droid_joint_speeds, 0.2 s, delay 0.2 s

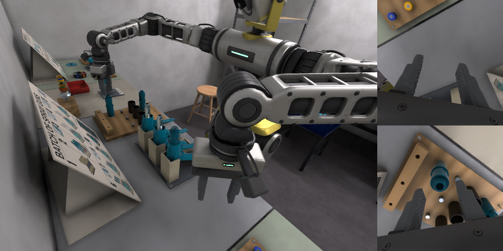R joints 104 64 -113 85 -83 81 -117, 469 -406 133, 0 0 -100, -68 -73 0, 44. L joints 111 54 -112 95 -78 84 -92, 469 290 184, 0 0 -100, 76 -65 0, 48. Torso joints 418. Base. Camera 672 426 497, -54 -63 -56, -80 60 8

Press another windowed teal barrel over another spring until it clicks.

[-0.21, -0.03, -0.03, -0.02, -0.06, -0.22, 0.02, 0.60, 0.00, 0.00, 0.00, 0.00, 0.00, 0.00, 0.00, 0.57, 0.000, 0.000, 0.000, 0.00]
